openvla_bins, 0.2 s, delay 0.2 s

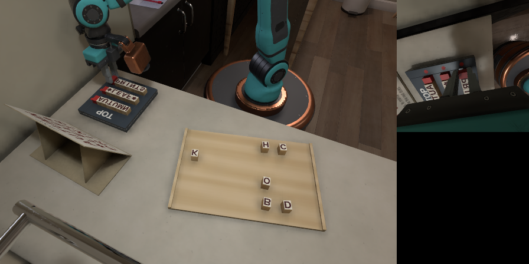R -278 -179 811, -1 61 79, 41 -72 56, 20. Camera 1363, 2 -61 -79

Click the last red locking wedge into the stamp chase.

128 130 130 128 128 128 0
